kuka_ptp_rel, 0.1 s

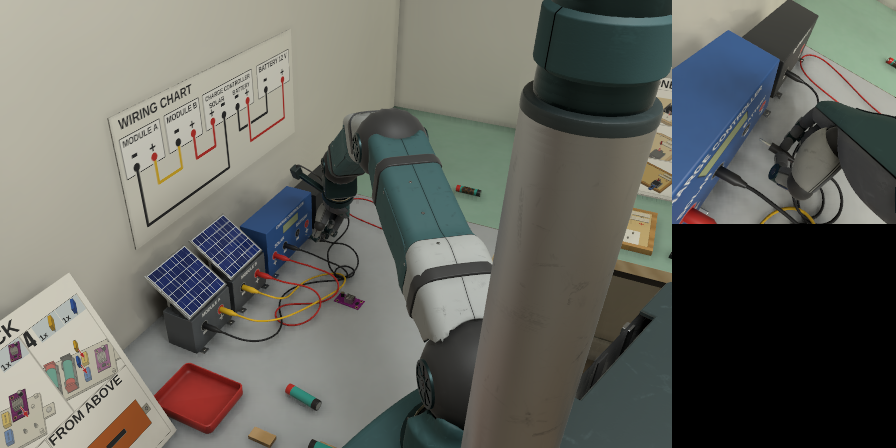R joints 32 67 60 33 48, 672 -344 40, 15 43 -89, 29 -88 -38, 0, tips 18 36 106, 19 54 108, 6 45 63. Torso joints 686. Base. Camera -156 405 811, 60 -58 -54, -70 -72 0

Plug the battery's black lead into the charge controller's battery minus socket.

PTP_REL {A1 -0.06, A2 0.39, A3 -0.59, A4 0.21, A5 0.06}
